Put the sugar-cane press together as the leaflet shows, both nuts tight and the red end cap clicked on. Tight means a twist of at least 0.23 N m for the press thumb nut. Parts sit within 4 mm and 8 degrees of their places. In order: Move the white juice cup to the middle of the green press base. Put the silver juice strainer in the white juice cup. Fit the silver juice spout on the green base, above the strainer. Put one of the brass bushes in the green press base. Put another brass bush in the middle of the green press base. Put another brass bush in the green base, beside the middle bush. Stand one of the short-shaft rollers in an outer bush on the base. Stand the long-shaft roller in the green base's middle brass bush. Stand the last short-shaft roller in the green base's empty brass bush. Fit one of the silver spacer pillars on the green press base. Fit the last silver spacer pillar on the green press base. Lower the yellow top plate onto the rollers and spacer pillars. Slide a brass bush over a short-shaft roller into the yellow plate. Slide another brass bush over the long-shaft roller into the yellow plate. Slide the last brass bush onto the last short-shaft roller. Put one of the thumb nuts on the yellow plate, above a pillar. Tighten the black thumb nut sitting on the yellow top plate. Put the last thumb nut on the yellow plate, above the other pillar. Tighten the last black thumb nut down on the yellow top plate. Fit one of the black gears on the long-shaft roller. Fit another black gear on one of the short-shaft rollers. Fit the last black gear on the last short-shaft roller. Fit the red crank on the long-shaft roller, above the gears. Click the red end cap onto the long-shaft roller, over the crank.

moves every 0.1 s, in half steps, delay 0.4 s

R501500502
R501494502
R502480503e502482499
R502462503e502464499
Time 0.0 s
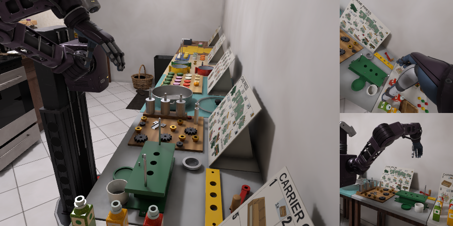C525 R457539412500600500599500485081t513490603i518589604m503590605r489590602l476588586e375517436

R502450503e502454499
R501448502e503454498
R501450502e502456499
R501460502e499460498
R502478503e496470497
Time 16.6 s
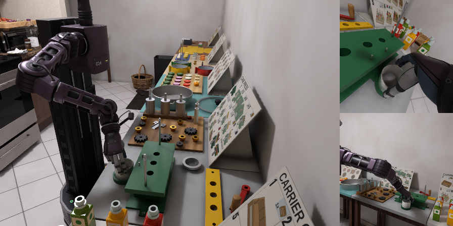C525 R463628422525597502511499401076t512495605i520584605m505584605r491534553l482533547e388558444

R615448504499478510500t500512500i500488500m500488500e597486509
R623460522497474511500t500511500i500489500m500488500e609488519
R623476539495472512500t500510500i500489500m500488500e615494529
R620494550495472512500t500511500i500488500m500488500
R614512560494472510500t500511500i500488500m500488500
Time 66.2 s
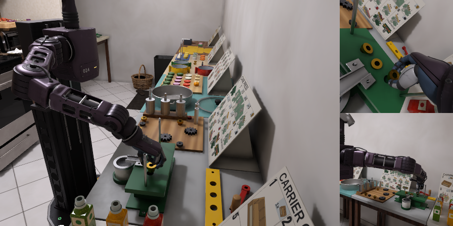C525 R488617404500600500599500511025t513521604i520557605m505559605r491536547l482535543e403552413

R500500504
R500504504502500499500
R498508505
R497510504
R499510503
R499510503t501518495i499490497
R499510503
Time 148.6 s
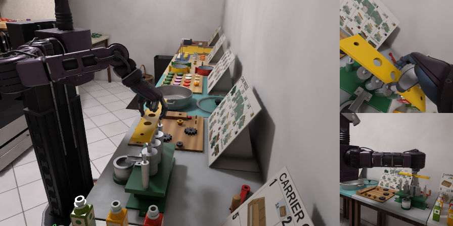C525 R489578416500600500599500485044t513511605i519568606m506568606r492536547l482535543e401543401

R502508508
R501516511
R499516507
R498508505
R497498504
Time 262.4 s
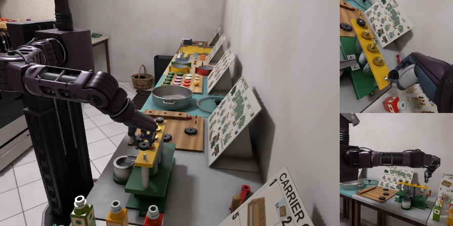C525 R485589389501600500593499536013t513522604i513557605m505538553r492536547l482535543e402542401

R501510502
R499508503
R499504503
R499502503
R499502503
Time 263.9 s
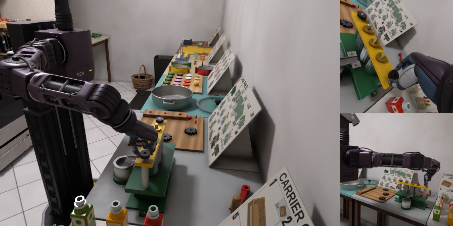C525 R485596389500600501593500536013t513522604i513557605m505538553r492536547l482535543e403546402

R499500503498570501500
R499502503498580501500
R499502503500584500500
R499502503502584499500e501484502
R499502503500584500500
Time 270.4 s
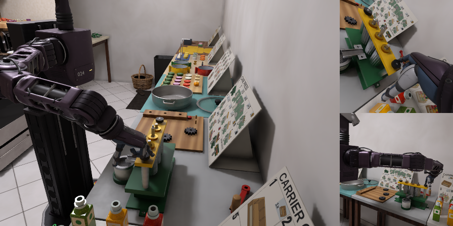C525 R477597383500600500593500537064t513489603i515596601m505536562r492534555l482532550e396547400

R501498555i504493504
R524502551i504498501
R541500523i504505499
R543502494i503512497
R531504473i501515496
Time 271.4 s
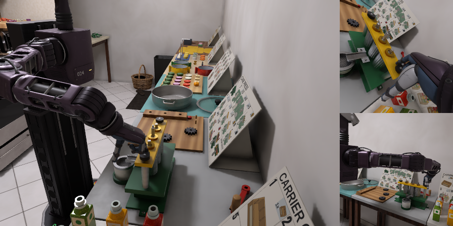C525 R478597386500600500593500537061t513490603i518590604m505536562r492534555l482532550e397547400

R466498526i498490504
R481498543i503489506
R500496553i505487506
R515496556i506486507
R526498550i507486506
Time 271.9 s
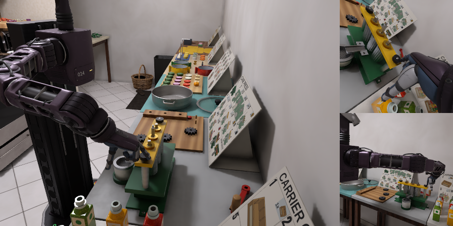C525 R473598381500600500594500535066t513489603i509599598m505536562r492534555l482532550e392547399

R529500534i507487506
R519502501i507484506
Ri504489503
Ri502493502
Ri501495501
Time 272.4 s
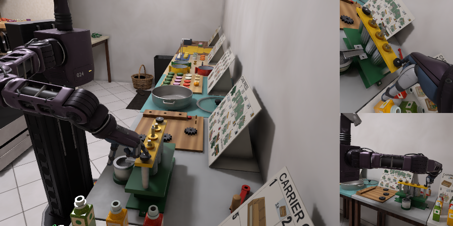C525 R475597386501600501595499531064t513489603i508595600m505536562r492534555l482532550e391547399

hold
R496502497i499495501
R496502493i498495501
R496502489i497494501
R495502487i496493501
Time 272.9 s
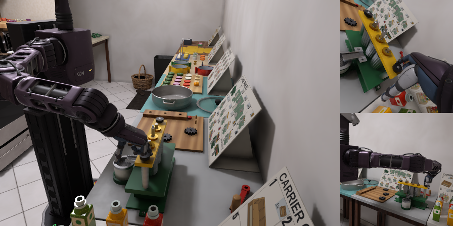C525 R478597387500600500593500536059t513489603i518586605m505536562r492534555l482532550e396548400

R494500485i496491502
R493500483i496489503
R489500485i496486503
R488500491i497486503
R485500494
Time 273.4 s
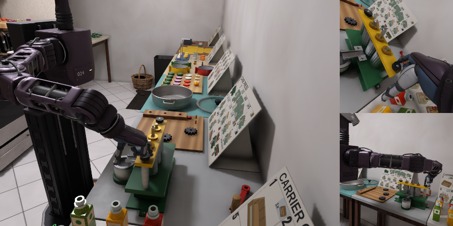C525 R478597385500600500593500537061t513489603i517589604m505536562r492534555l482532550e397548400

R485500497
R486500499
R486498499i502497501
R487498501i502505500
R488498502i501511498
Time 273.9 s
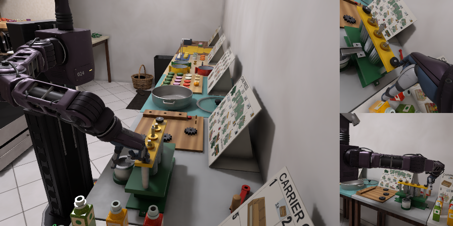C525 R477597381500600500593500536056t513489603i510580606m505536562r492534555l482532550e396548400

R489498504i501511497
R488498507i501508498
R490498510i501507498
R491498512i502507498
R490498515i503507498
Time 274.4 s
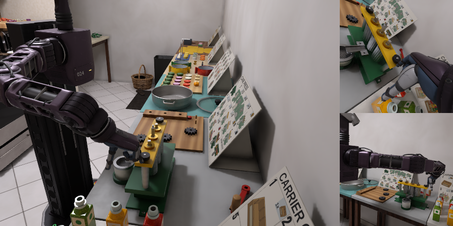C525 R473598381500600500593500536057t513490603i512582606m505536562r492534555l482532550e393548399

R492496518i504506498
R496496521
R498496522i505507498
R502498520i505509497
R503498517i504510497
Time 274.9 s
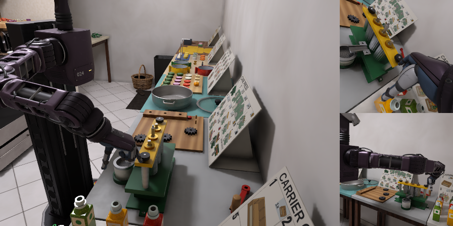C525 R471598381500600500594500535060t513490603i510587604m505536562r492534555l482532550e390548399

R504498516i503511496
R509498516i503512495
R511498515i502513495
R512498514
R513498511i498510496
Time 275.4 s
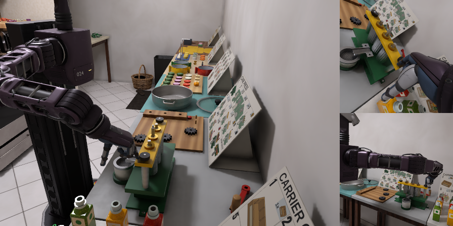C525 R470597385500600500594500535058t513489603i514584605m505536562r492534555l482532550e388548399

R514498508i497505497
R510500506i497497501
R510500506i497493503
R511498503i498493503
R512498500i499494503
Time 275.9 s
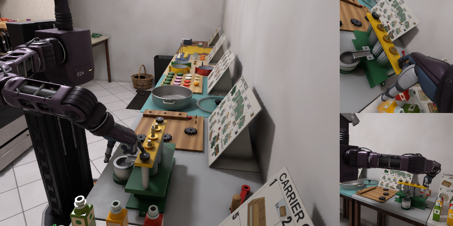C525 R472597388500600500593500536065t513489603i516597600m505536562r492534555l482532550e390548399

R511500499i499495502
R510500497i498496501
R510500494
R509502492i497498500
R508502489i496499500
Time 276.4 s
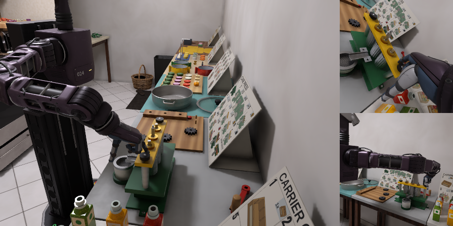C525 R475597389500600500593500536062t513489603i514591603m505536562r492534555l482532550e392548399

R505500488
R503500489i496498500
R502500487
R499500487i497496501
R496500489i498496501
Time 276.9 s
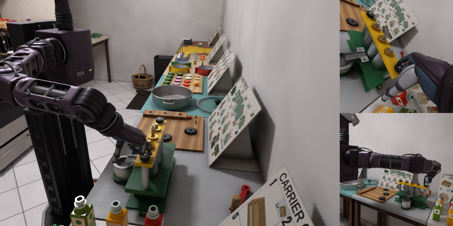C525 R477597387500600500593500537061t513489603i514589604m505536562r492534555l482532550e395549400

R495498491i500496501
R493498492
R491498492i501495502
R488500491
R488498495i502496501
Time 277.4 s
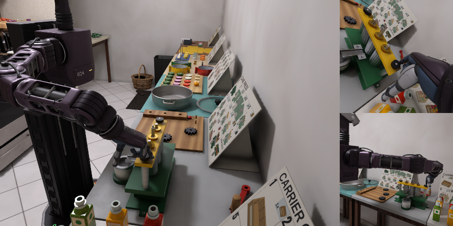C525 R478597384500600500593500536061t513489603i510590603m505536562r492534555l482532550e397549400

R487498498i502496501
R487498501i503495501
R486498503i503494502
R485498506i503493502e486490496
R486498508i503495502e486490499
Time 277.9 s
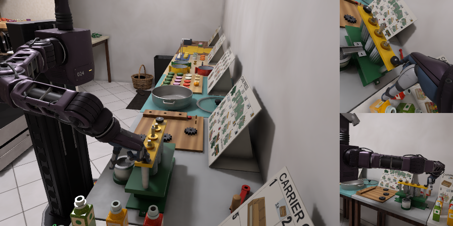C525 R476597381500600500593500536060t513489603i511588603m505536562r492534555l482532550e396549400

R489498509i503496502e486496499
R490498510i502497501e488504500
R490498510i500504499e487502498
R490498510i499508498
R492498511i499509498
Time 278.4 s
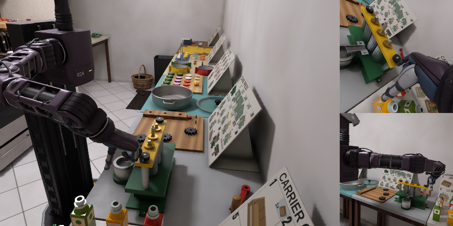C525 R473597381500600500593500536057t513489603i513581605m505536562r492534555l482532550e393548399

R496498514i499508498
R498498517i500507498
R501496518i501508497
R502496520i503509497
hold
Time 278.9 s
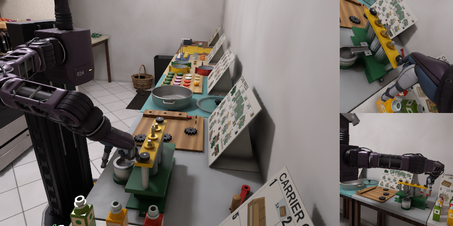C525 R470598383500600500593500536058t513489603i513583605m505536562r492534555l482532550e390548399

Ri503511496
Ri503512496
Ri503513495
Ri503514495
R508498509i504515494
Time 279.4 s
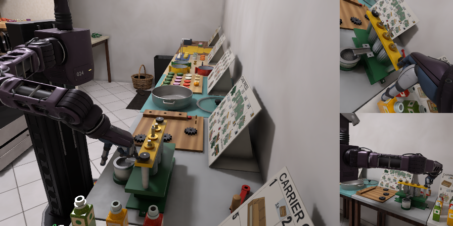C525 R469598385499600500594501535058t513490603i512584605m505536562r492534555l482532550e388548399

R510496513i504515494
R513498518i504516493
R515498519i504517493
R517498518i504519492
R504500503500500500500i504521491
Ri502518491
Ri501507496
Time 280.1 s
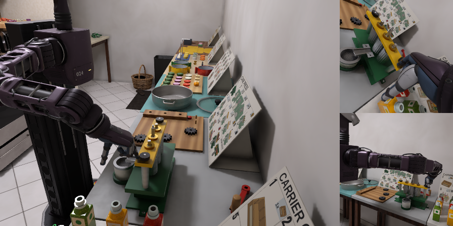C525 R470598386499600500594501535058t513489603i512583606m505536562r492534555l482532550e388548399

Ri499502498
Ri497499500
Ri495497501
Ri494496502
R498492501i494495502
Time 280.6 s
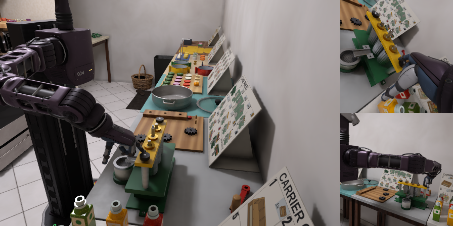C525 R470598387499600500594501535066t513489603i519600599m505536562r492534555l482532550e388548399

R499484498499500498500i494494502
R506476499i494492503
R514474501i493493502
R539484508i496495502
R563490515i500498501
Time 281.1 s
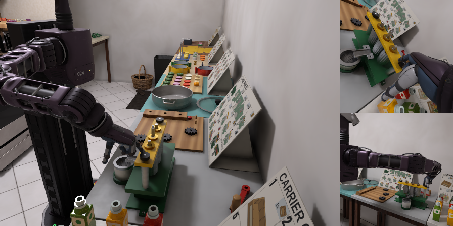C525 R470597387499600500593501536065t513489603i517597601m505536562r492534555l482532550e388547399

R566496515i502500500
R553500512
R527500508
R509498504
hold
